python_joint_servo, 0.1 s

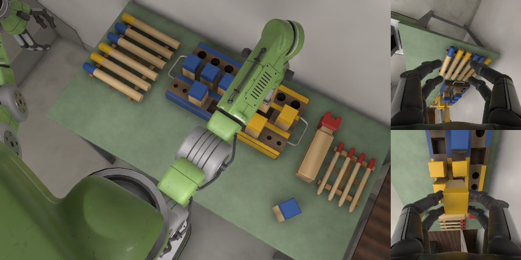R joints 5 10 56 41 48 -135 46, 583 -254 248, 1 -5 -100, 100 -3 1, 42, tips 18 -28 146, 18 29 146, -18 29 146, -18 -28 146. L joints 48 -14 58 66 146 145 -79, 414 424 229, 24 -28 -93, 93 33 15, 52, tips 19 34 146, 18 -34 146, -18 -34 146, -18 34 146. Torso joints 841. Base. Camera 110 -306 1199, 26 17 -95, 50 -87 -2
right.servo_j([0.091, 0.180, 0.969, 0.717, 0.830, -2.354, 0.805])
right.gripper.move(0.042)
right.move_thumb(0.018, -0.028, 0.146)
right.move_index(0.018, 0.029, 0.146)
right.move_middle(-0.018, 0.029, 0.146)
right.move_ring(-0.018, -0.028, 0.146)
left.servo_j([0.832, -0.244, 1.018, 1.158, 2.540, 2.534, -1.376])
left.gripper.move(0.052)
left.move_thumb(0.019, 0.034, 0.146)
left.move_index(0.018, -0.034, 0.146)
left.move_middle(-0.018, -0.034, 0.146)
left.move_ring(-0.018, 0.034, 0.146)
torso.move(0.841)
base.move(0.000, 0.000, 0.000)

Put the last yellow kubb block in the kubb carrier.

right.servo_j([0.142, 0.278, 0.800, 0.691, 0.767, -2.198, 0.664])
right.gripper.move(0.027)
right.move_thumb(0.018, -0.006, 0.137)
right.move_index(0.018, -0.004, 0.133)
right.move_middle(-0.018, -0.005, 0.132)
right.move_ring(-0.018, 0.005, 0.133)
left.servo_j([0.834, -0.245, 1.019, 1.157, 2.539, 2.536, -1.380])
left.move_index(0.018, -0.035, 0.147)
left.move_middle(-0.018, -0.035, 0.147)
